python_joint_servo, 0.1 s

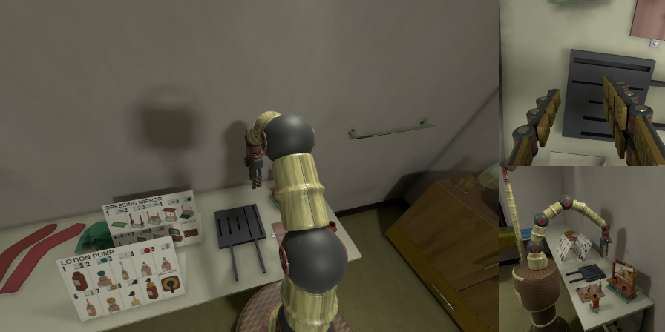R joints 24 20 29 80 -1 51 -104, 602 -251 272, -1 0 -100, -99 17 1, 51. Torso joints 318. Base. Head -33 43. Camera 48 141 1016, 61 -40 -68, -55 -84 0
arm.servo_j([0.410, 0.346, 0.499, 1.398, -0.009, 0.898, -1.809])
arm.gripper.move(0.051)
torso.move(0.318)
base.move(0.000, 0.000, 0.000)
head.move(-0.579, 0.749)

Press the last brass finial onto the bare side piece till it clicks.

arm.servo_j([0.403, 0.345, 0.499, 1.399, -0.013, 0.898, -1.799])
base.move(0.006, 0.017, 0.000)
